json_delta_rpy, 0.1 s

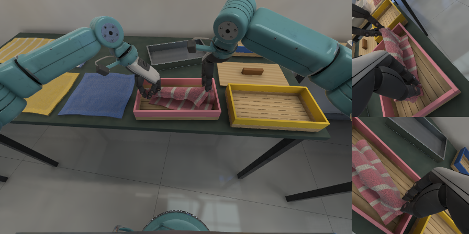R 558 -104 117, -32 0 -95, 95 0 -32, 0, tips 15 39 125, 22 54 126, 5 44 123. L 558 103 78, 0 17 -99, -3 98 17, 0, tips 15 -38 125, 22 -52 126, 4 -54 124. Base. Head 0 55. Camera 184 0 468, 57 0 -82, 0 -100 0

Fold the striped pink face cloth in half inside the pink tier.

{"right": {"position": {"x": -4.6, "y": 0.0, "z": 0.1}, "rotation": {"roll": 0.0, "pitch": 0.3, "yaw": 0.0}}, "left": {"position": {"x": -0.4, "y": 0.0, "z": -0.2}}}
